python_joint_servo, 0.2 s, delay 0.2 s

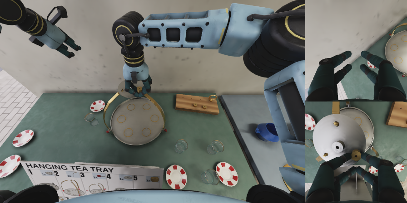R joints 116 4 -104 81 -63 84 -17, 440 56 300, 0 0 -100, -1 -100 0, 17, tips 18 -16 130, 19 17 130, -19 6 127, -19 -5 127. L joints 103 67 -79 103 77 -79 81, 579 327 409, 64 0 -77, -54 -71 -45, 21, tips 19 18 131, 19 -18 131, -19 -18 131, -19 18 131. Torso joints 682. Base. Head 0 52. Camera 129 2 635, 61 0 -79, 0 -100 0
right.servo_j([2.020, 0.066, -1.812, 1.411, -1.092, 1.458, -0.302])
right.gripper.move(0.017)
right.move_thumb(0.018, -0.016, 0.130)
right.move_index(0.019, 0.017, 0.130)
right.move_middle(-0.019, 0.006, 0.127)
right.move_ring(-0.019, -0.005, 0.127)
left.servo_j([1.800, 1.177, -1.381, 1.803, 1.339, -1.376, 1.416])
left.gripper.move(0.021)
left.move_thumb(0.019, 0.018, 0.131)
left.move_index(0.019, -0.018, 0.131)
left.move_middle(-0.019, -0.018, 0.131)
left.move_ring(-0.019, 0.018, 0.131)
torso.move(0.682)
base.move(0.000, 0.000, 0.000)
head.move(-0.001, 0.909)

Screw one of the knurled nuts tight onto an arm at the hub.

right.servo_j([1.999, 0.084, -1.786, 1.422, -1.122, 1.479, -0.534])
right.gripper.move(0.016)
right.move_thumb(0.018, -0.018, 0.130)
right.move_index(0.019, 0.018, 0.130)
right.move_middle(-0.019, 0.007, 0.127)
right.move_ring(-0.019, -0.007, 0.127)
left.move_thumb(0.019, 0.019, 0.131)
left.move_index(0.019, -0.019, 0.131)
left.move_middle(-0.019, -0.019, 0.131)
